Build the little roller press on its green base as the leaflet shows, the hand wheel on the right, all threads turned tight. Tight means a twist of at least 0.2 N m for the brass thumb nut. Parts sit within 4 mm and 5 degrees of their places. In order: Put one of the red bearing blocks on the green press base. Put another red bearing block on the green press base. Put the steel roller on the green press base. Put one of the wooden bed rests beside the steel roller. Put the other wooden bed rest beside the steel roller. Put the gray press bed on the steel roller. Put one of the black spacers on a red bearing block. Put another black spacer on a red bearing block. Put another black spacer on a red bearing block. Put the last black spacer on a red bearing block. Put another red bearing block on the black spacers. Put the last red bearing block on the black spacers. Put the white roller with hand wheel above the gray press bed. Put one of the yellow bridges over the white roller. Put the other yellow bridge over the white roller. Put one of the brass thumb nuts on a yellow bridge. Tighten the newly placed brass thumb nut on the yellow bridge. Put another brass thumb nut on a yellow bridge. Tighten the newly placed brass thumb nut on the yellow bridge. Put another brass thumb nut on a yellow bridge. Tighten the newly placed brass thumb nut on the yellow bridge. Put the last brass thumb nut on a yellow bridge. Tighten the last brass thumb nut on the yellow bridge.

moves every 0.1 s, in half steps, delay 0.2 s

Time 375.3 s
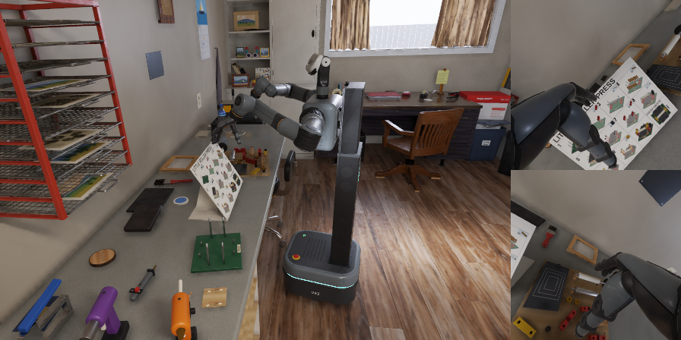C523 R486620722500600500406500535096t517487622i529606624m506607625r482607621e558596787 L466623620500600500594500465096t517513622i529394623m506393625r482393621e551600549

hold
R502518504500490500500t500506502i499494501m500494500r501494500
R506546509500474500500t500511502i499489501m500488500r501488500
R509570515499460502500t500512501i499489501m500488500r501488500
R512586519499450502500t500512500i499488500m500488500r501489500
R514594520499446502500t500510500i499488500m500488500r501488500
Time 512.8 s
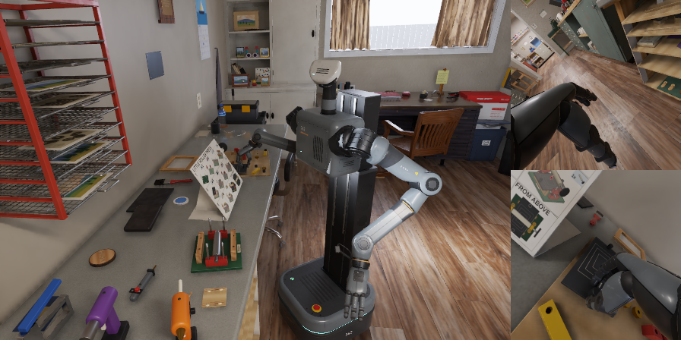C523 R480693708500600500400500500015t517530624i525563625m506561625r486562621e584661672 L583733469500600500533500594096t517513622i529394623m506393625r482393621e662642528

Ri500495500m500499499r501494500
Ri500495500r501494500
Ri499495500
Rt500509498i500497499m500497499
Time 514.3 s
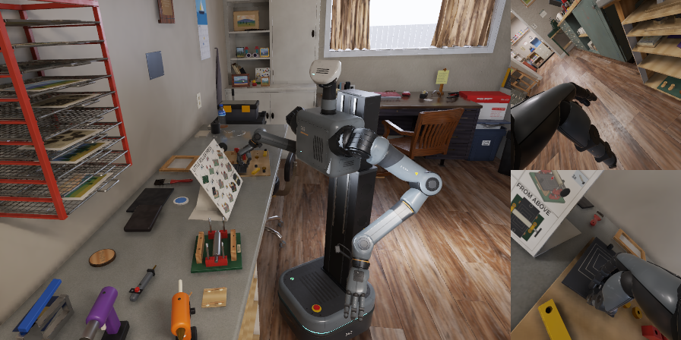C523 R481692708499600501400499500008t517533623i524556624m506559625r487552621e584661672 L583733469500600500533500594096t517513622i529394623m506393625r482393621e662642528

R502466501500500512500
R502458501500500516500t503522492i499486494m500488495
R503450499500500516500t503524490i499483492m500486493
R503442499499500513500t504526489i498481492m500484492
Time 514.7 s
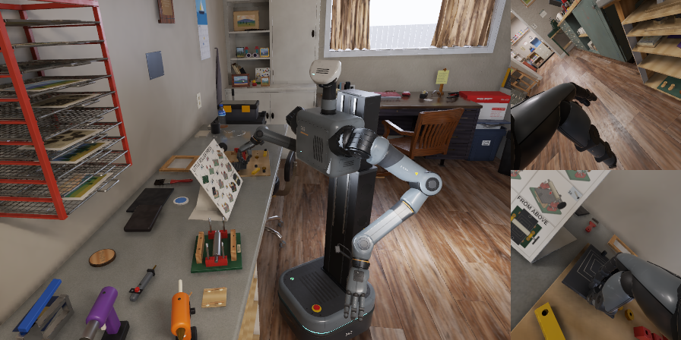C523 R481684708489599501401489500008t517535623i524558625m506560626r487552621e587660670 L583733469500600500533500594096t517513622i529394623m506393625r482393621e662642528

R500442500499500509500
R500464500500500504500
R500488500
hold
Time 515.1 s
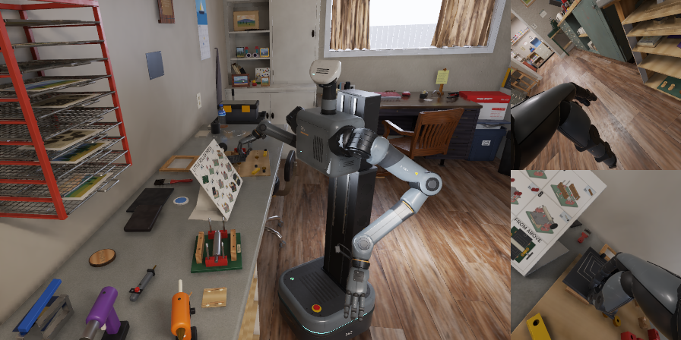C523 R481675708484599501401484500007t516535622i524557625m506560626r487552621e588659672 L583733469500600500533500594096t517513622i529394623m506393625r482393621e662642528

hold
R500498500501500503500e487518483
Re465542462
Re448552452
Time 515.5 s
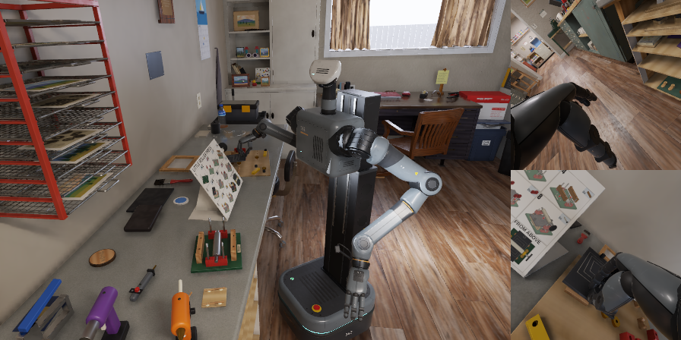C523 R481674708483599501401483500007t516535622i524557625m506560626r487552621e587660670 L583733469500600500533500594096t517513622i529394623m506393625r482393621e662642528

R498500499m500483491e439550451
Re436544451
R500498500e433538452
Re428532453
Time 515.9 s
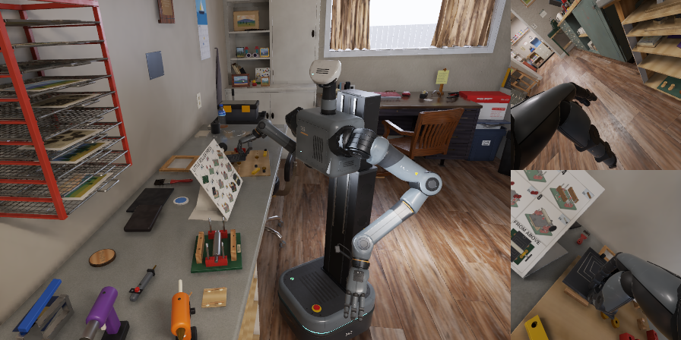C523 R481675708483598500402483500007t516535622i524557625m506560626r487552621e574671660 L583733469500600500533500594096t517513622i529394623m506393625r482393621e662642528

Re427526455
R498498499e426520457
Re423514458
R499490502t505525490m500483490e433508471
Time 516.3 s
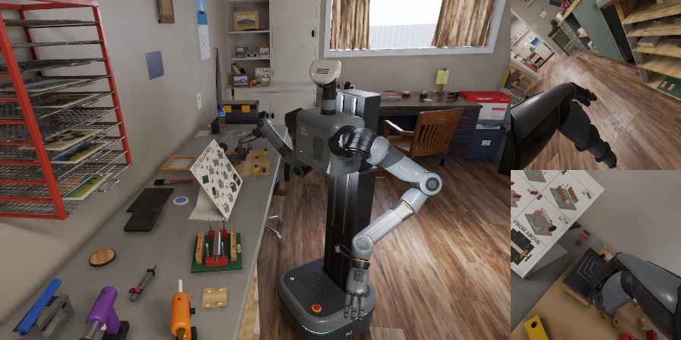C523 R481675708483598500402483500007t516535622i524557625m506560626r487552621e558677650 L583733469500600500533500594096t517513622i529394623m506393625r482393621e662642528

R497464501e462500505
R494432499
R489406498501500503500e496486568
R480390497500502504500e523472601
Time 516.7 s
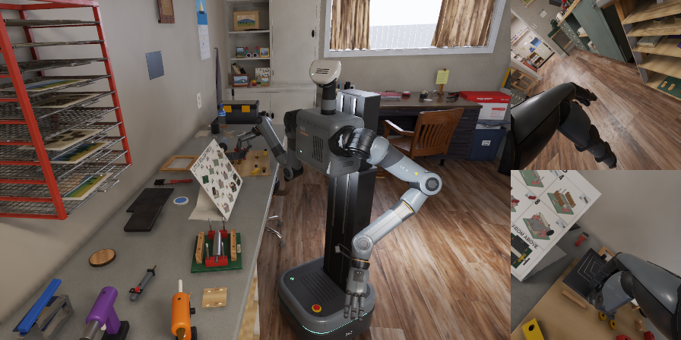C523 R480667708483599501401483500007t517535623i524557625m506560626r487552621e548677650 L583733469500600500533500594096t517513622i529394623m506393625r482393621e662642528

R469384493500502504500e532456620
R459384487499500506500e515444617
R450386479499500509500e491440602
R442390472499502509500e468438583
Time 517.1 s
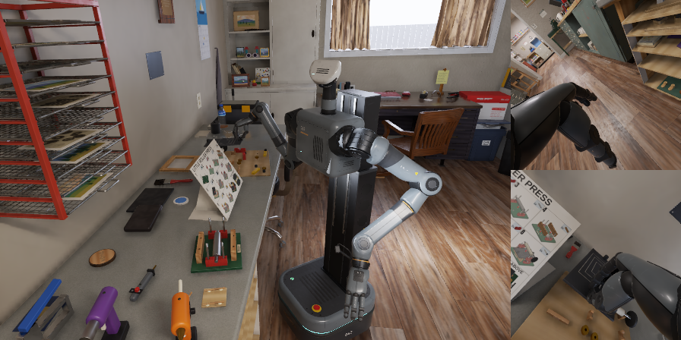C523 R472639706480598501402480501007t518535623i524557625m506559625r487552621e552668675 L583733469500600500533500594096t517513622i529394623m506393625r482393621e662642528

R435400460499502509500e461434572
R432408449499502509500e448438558
R430418438499502509500e434444539
R430426427499502509500
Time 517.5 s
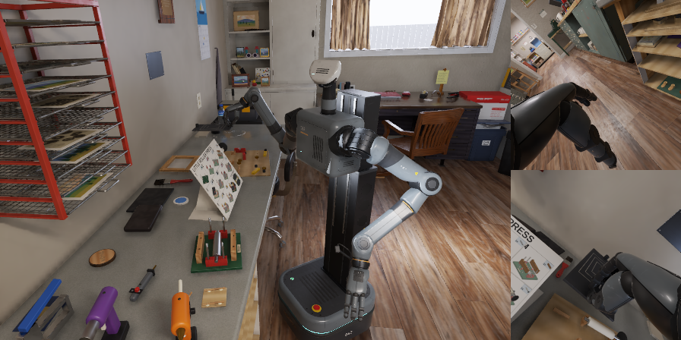C523 R459620698476597501403476502007t518535623i524557625m506559625r487552621e543653692 L583733469500600500533500594096t517513622i529394623m506393625r482393621e662642528

R433436414499502509500
R437446403499502509500t503524490m500483490
R445458394499502509500
R454468387499500509500
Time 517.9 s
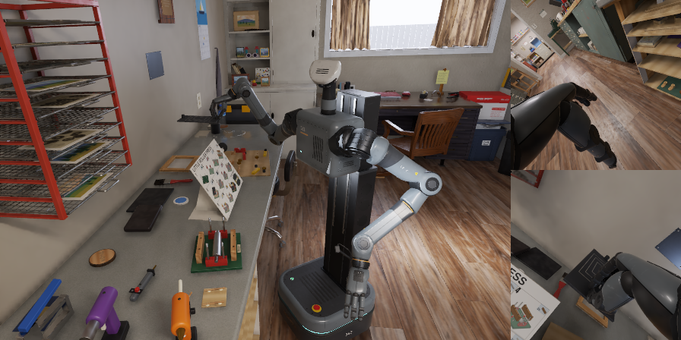C523 R442605677471596501404471505007t518534623i524557625m506559625r487552621e528641697 L583733469500600500533500594096t517513622i529394623m506393625r482393621e662642528

R463478381500500507500
R472486377500500507500
R480494375499500506500e461440502
R488498373499500506500
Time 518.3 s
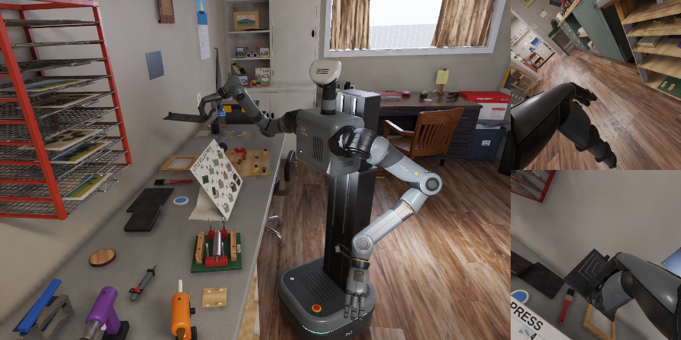C523 R435601655468595502405468505007t518534623i524557625m506559625r487552621e517629697 L583733469500600500533500594096t517513622i529394623m506393625r482393621e662642528

R497504371
R503508373500498504500
R510512384498496503500e456430476
R514512396e457444471
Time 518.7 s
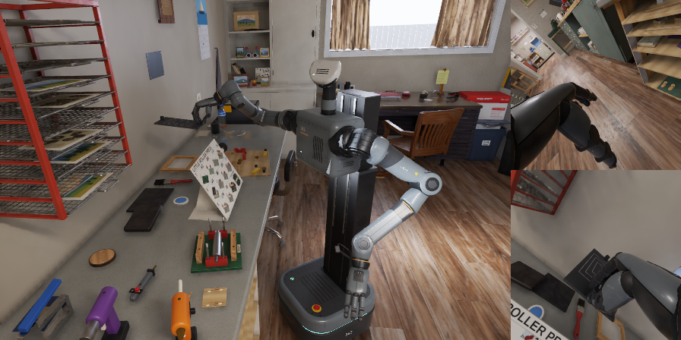C523 R432602627466594502406466506007t518534623i524557625m506559625r487552621e507610696 L583733469500600499533500594096t517513622i529394623m506393625r482393621e662642528

R516514402499496502500t502524491m500482490e455448463
R518516405
R522516403
R529520391500496500500
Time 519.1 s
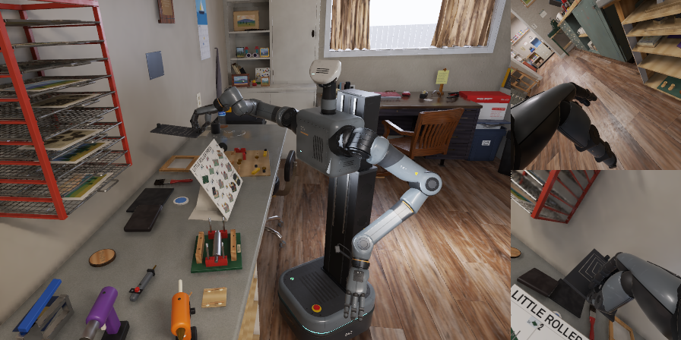C523 R436605603466594502406465505007t518534623i524556625m506559625r487552621e496601687 L583733469500600500533500594096t517513622i529394623m506393625r482393621e662642528

R537526382500494500500
R542528381500494500500
R546532383500496500500e452514386
R551536386501496498500e464482398
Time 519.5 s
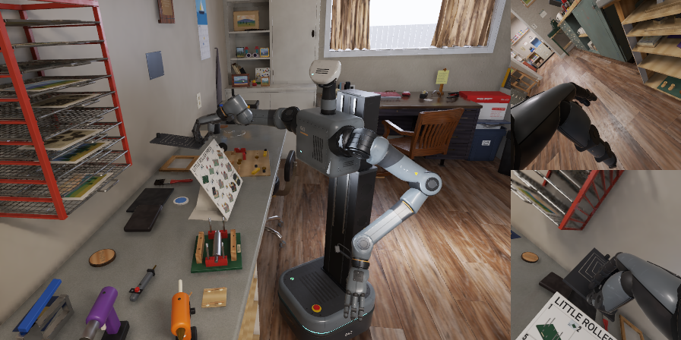C523 R442611581466594501406466503007t517534623i524556625m506558625r487552621e481608665 L583733469500600500533500594096t517513622i529394623m506393625r482393621e662642528

R552538391501494498500e473450413
R554542397501494498500e482440414 Le501500498
R555544398499496497500e492440406
R559550400500496496500e499438406
